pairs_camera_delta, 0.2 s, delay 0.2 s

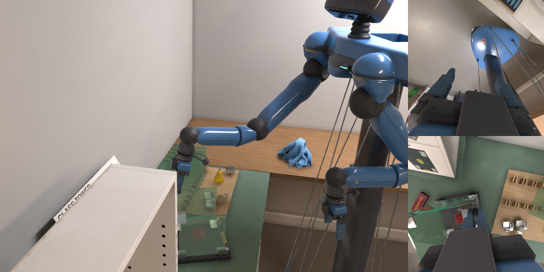R -106 202 1624, -22 90 37, -15 -40 90, 11. L 495 350 1522, 10 90 41, -14 -40 91, 94. Base. Camera 1060, 2 -92 -40

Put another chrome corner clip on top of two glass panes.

R: position x=+0 y=+0 z=+0 grip=+11 | L: position x=+0 y=+0 z=+0 | base forward=+0 left=+0 turn_left=+0.0
